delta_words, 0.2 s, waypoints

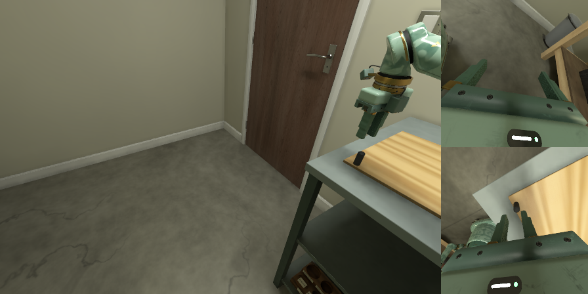R 398 274 470, 0 100 0, 96 0 28, 28. L -285 855 -418, 29 51 -81, -82 -31 -48, 110. Base. Head -14 34. Camera 1238, 0 56 83, 100 0 0

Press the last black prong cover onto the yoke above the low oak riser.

R down 33 near 1 cw 1 L up 1 near 1 tipaway 0 B500500500
